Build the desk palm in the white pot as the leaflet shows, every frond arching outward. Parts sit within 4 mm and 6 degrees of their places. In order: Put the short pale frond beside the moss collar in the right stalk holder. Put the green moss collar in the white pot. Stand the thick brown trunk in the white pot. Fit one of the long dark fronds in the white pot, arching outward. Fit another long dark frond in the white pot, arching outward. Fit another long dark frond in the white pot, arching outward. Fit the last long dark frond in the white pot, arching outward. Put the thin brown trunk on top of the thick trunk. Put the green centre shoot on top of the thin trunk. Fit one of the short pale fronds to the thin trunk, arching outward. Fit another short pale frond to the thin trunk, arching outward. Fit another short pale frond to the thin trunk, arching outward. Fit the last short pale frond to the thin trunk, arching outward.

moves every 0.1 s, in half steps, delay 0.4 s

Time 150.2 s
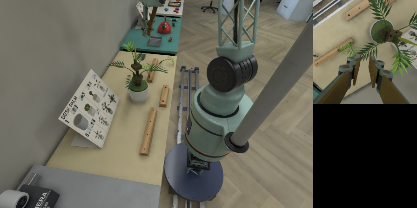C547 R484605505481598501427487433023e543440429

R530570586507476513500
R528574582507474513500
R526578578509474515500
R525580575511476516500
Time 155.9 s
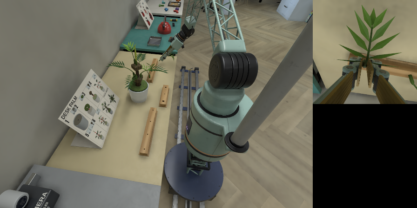C547 R514699588441581503495500400011e566527530

R488412460495506494500
R485404453493508492500
R483402449492510491500
R481402445493510490500
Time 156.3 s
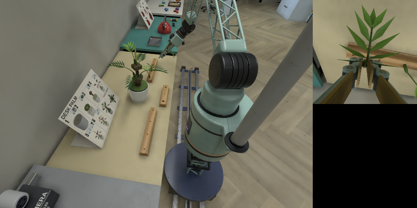C547 R513687584442581505492501400011e566517525

R483404444491510488500
R482404441491512488500
R481406440491514488500
R479408436491514488500
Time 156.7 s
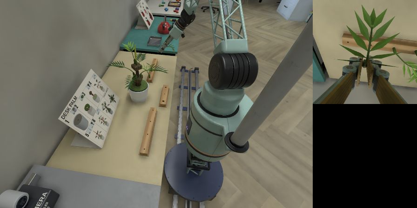C547 R510668574446584507484499401011e562497512

R479410436490514487500
R478412433488516486500
R478414430488516486500
R476418426490516487500
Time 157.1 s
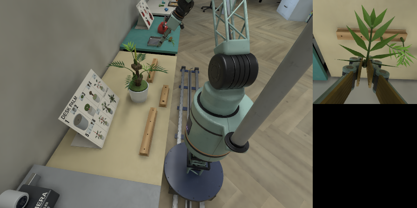C547 R506648562454588509474497404011e556476494

R477420425490516487500
R476422423490518487500
R474424422488518486500
R472428418489518484500
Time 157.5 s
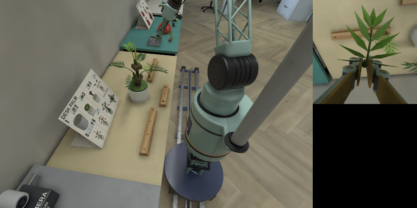C547 R502630548463592510462494408011e551460473

R472430415489516484500
R471436412490516487500
R471440410490518487500
R468448407490518487500
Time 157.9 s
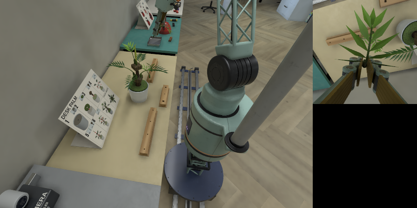C547 R497614532472596509449493414011e549448452

R466452403490516487500
R463462401489516489500
R462470398490516490500
R461484397490514490500
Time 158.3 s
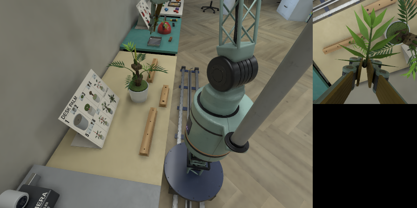C547 R491601514482598508438495422011e547440432

R459496395490514490500
R457514399489512491500
R457530401490512493500
R460552411490512493500
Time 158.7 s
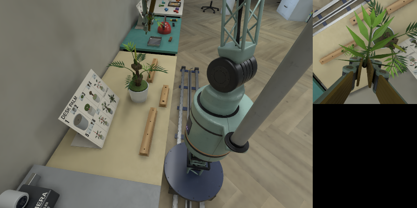C547 R483594493491599506428498430011e547436417

R463570426492510494500
R474582455492506497500
R489584479494504501500
R496580495
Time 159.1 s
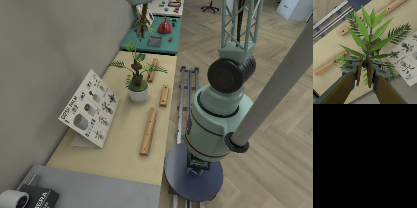C547 R475597473499600503422501437011e543435411

R500572500
R500564500
R500556500
R500548500
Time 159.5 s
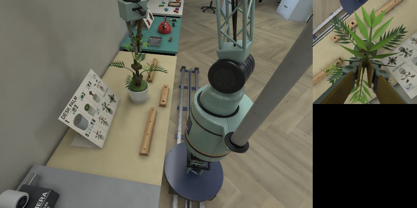C547 R470614464502600499419502441011e530439416

R500534500
R500518500
R500506500
hold
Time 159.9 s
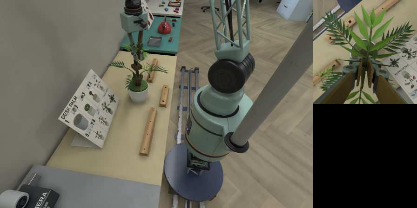C547 R470627464501600499419501441011e521444423

hold
hold
R500502500498500499500
R500504500498502499500
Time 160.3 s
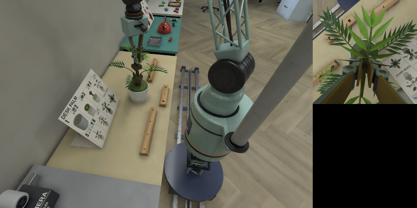C547 R470630464501600499419500441011e518446426

R500508500
R500510500
R500510500
R500510500
R500510500
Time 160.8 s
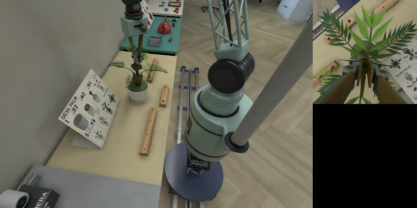C547 R470631464502600499419500442011e518446426

R500512500
R500510500
R500510500
R500510500
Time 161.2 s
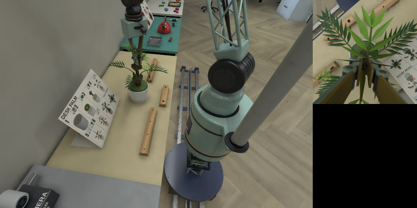C547 R470633464502600499419500442011e516447427

R500510500
R500510500
R500510500
hold
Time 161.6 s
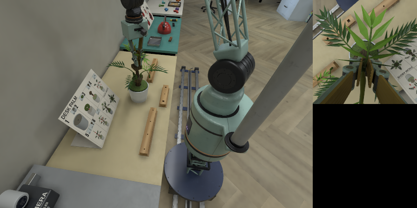C547 R470635464502600499419500442011e515448429

R500500500
hold
hold
hold
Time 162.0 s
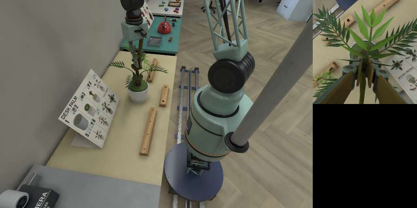C547 R470637464502600499419500442011e513449430

hold
hold
R500500500500500500514
R500500500500500500507
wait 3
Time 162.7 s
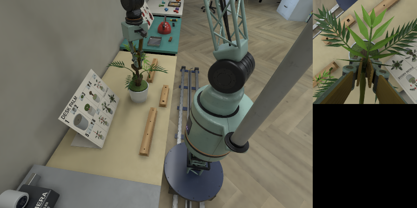C547 R470637464502600499419500442011e513449430

hold
hold
R500494500
R500484500
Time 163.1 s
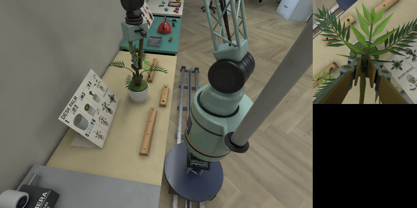C547 R470637464502600499419500442018e513449430

R501470498
R500458500
R500448500
R500444500
R500454500
R500470500
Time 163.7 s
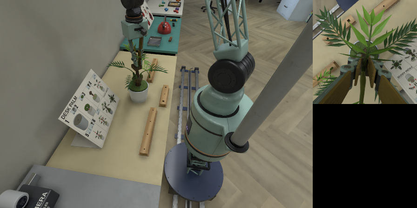C547 R470634464501600499419500442018e516447428

R499488502
hold
hold
R500500500
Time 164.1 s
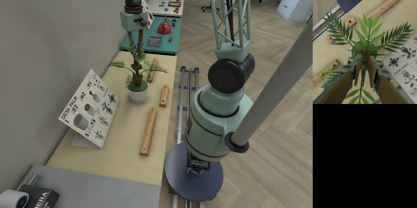C547 R471623464501600499419500442018e523443422

hold
R500490500
R500474500
R500452500
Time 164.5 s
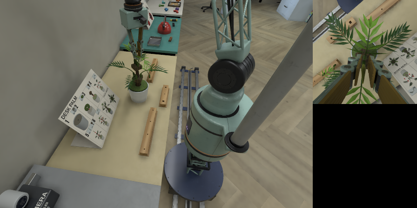C547 R470621464501600499419500442018e524442421

R500438500
R501426508
R507418523
R515420547500500497505
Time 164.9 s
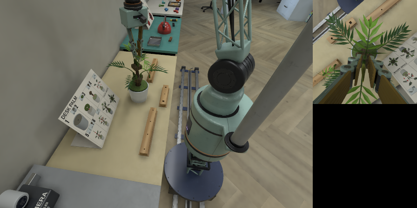C547 R470619464501600499419500442018e526442420

R524432571500502497500
R528456592499508494500
R531476604500514493500
R528500608500518493500
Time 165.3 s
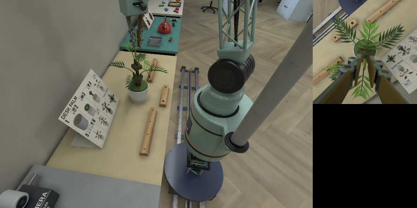C547 R471604466501600499419500442018e535437413

R528520608503520492500
R527536606503522492500
R524550600505524494500
R524562594505526494500
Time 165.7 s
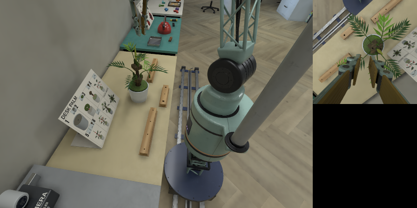C547 R476593483503600498416501446023e539437417

R521572587505526494500
R515580582504526495500
R515586575505526496500
R514588571506528499500
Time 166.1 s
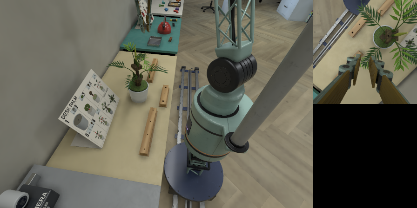C547 R482599504506600496409504459023e534443433

R511594564504528501500
R509598560504526501500
R509602555504524501500
R507602550505524504500
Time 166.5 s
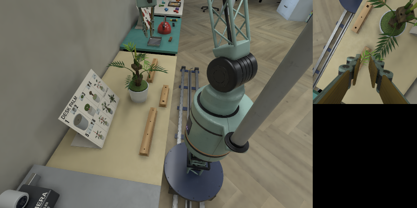C547 R486615521508599494403507477023e527453451

R506604545506524505500
R505606539505520506500
R502608534505518506500
R501608531506514505500
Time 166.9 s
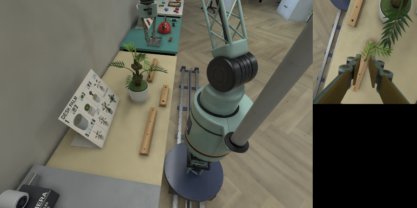C547 R488634533507599493400507496023e522465469

R499606524
R499596517505502504500
R499588512505500504500
R500576507
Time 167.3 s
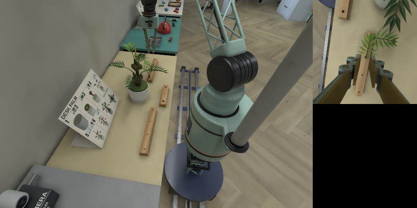C547 R488655541504600493401504511023e519478484

R498566503
R500554500
R501542498
R500528500
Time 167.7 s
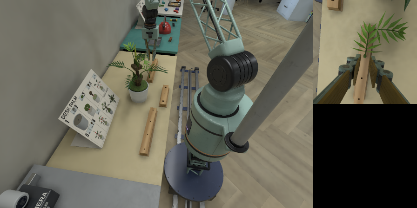C547 R488675546502600494401503515023e515491495

hold
hold
hold
hold
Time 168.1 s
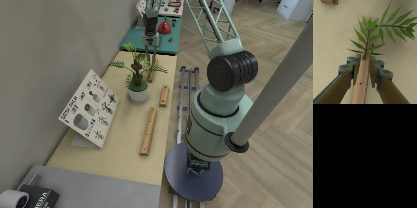C547 R488687546502600495401502514023e513499500

R502520497
R504538495499500502500
R504550495
R502544497
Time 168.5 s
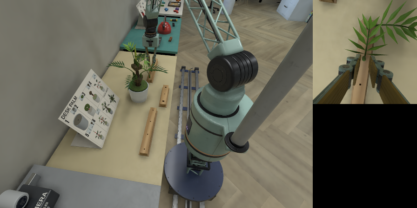C547 R488688546501600495401502514023e512500500

R500534497
R498524499
R500514500
R500510500
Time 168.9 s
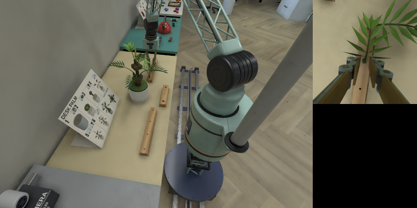C547 R489695545501600495401502514023e511504503

hold
hold
R500498500502498501477
hold
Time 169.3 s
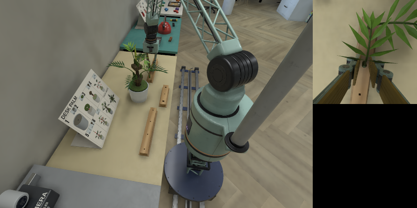C547 R488700545501600495401501514023e510509506

R501500498500500500500
hold
R500500500
R500496500
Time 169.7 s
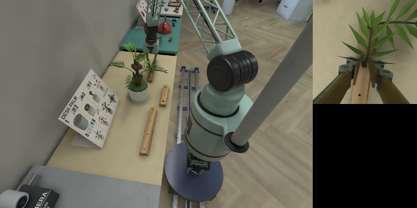C547 R488701545500600495401501514023e510509506

R500488500
R500478500
R498470499
R498466499
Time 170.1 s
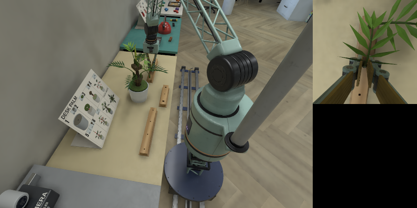C547 R489701545500600495401501514011e510509506

R498462499
R500474500
hold
hold
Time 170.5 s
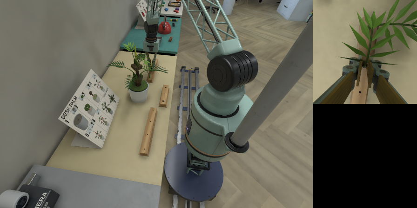C547 R489697545500600496401501514011e511506504

R500500500
R503496500
R508482499500494500500
R518464496500486500500
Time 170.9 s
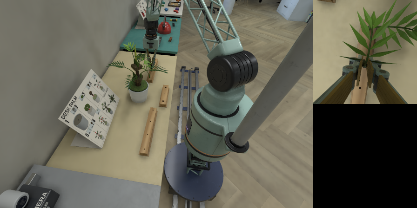C547 R488692545500600495401501514011e512502502

R528448494500480500500
R533442490498476499500
R535436487496470499500
R535432484496464499500
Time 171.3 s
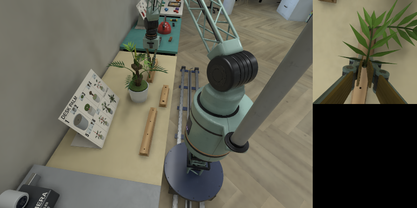C547 R489691545500600495401501512011e513501501

R534432478496462499500
R531434476497460498500
R528438474497460498500
R524440473497460498500
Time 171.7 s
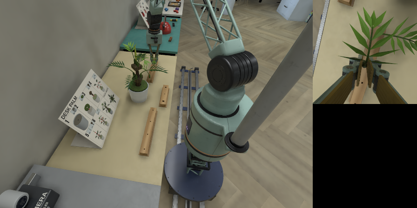C547 R495679543500600496400500495011e519490496

R520442470496460499500
R514444468496460499500
R511446466496460499500
R510448465497460498500
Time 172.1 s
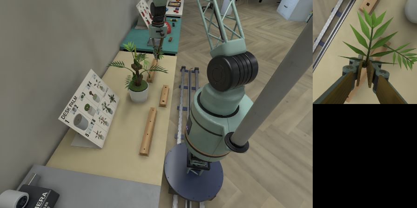C547 R502665538501600495406500467011e525479487

R506450462497460498500
R502452461497460498500
R499454459497462498500
R496454459496462499500
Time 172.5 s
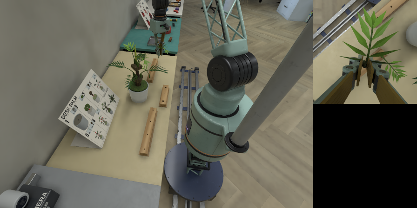C547 R505653531502600495419499441011e529469478

R493458457496460499500
R490460454497460498500
R485462453497460498500
R485464451497460498500
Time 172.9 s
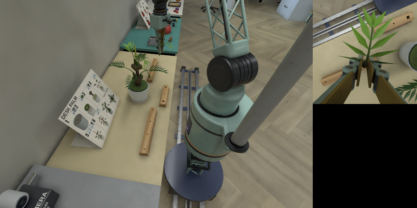C547 R506643523505600496439500421011e531461468

R482466451497460500500
R476468449497462500500
R472470448497462500500
R470472447497460500500
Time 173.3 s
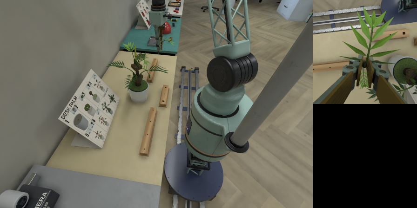C547 R504635514507600497464500407011e532454457

R467476444497460500500
R463480444497460500500
R457482444497462500500
R454486442497462500500
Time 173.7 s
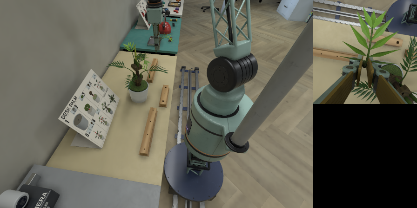C547 R499628504508600499492500400011e531449446

R450488441498462503500
R445494440498462503500
R444500445498466503500
R445508450496472502500
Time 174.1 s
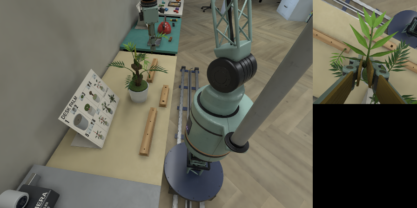C547 R492623492509600501521499402011e529445435

R452516458496476502500
R459526468496480502500
R476532482
R491532495498498503500
